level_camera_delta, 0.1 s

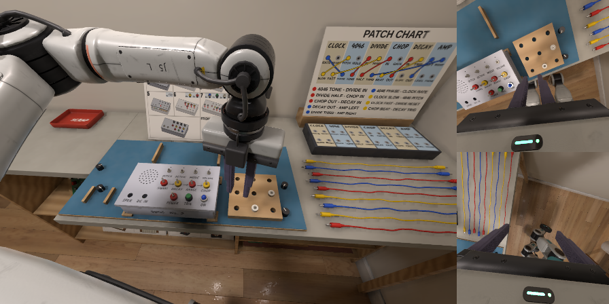R 437 203 22, 0 100 0, 3 0 -100, 128. L 23 334 224, -1 100 0, 95 1 -32, 26. Base. Camera 457, 0 70 71, 100 0 0

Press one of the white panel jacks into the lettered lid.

R500500500500500500500 L535520499500500499500 B500500500
